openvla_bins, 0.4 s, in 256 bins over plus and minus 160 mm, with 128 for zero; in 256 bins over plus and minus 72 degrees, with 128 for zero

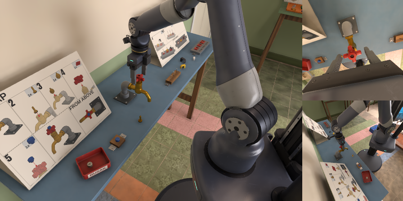R -53 -104 915, -6 75 66, 50 -55 67, 72. Camera 686, 6 -75 -66

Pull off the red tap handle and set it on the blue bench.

128 129 128 128 128 128 75
